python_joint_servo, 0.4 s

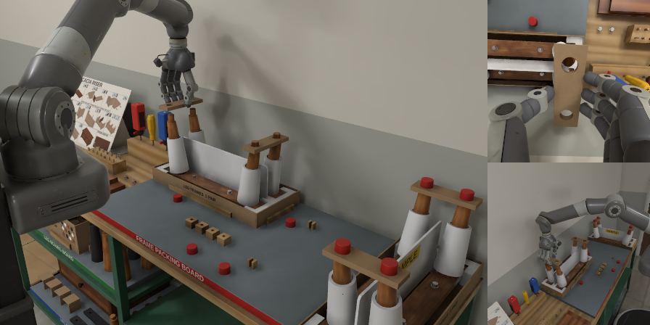R joints -39 53 -11 55 -16 87 -92, 656 399 1094, -1 0 -100, -9 100 0, 43, tips 0 -35 176, 30 32 178, 0 31 178, -30 31 178. Torso joints 857. Base. Camera -206 -923 1515, 60 70 -39, 75 -66 0
arm.servo_j([-0.677, 0.917, -0.189, 0.959, -0.283, 1.525, -1.598])
arm.gripper.move(0.043)
arm.move_thumb(0.000, -0.035, 0.176)
arm.move_index(0.030, 0.032, 0.178)
arm.move_middle(0.000, 0.031, 0.178)
arm.move_ring(-0.030, 0.031, 0.178)
torso.move(0.857)
base.move(0.000, 0.000, 0.000)

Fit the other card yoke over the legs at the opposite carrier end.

arm.servo_j([-0.671, 0.915, -0.181, 0.984, -0.262, 1.481, -1.587])
arm.gripper.move(0.029)
arm.move_thumb(0.000, -0.026, 0.174)
arm.move_index(0.030, 0.027, 0.177)
arm.move_middle(0.000, 0.026, 0.177)
arm.move_ring(-0.030, 0.026, 0.177)
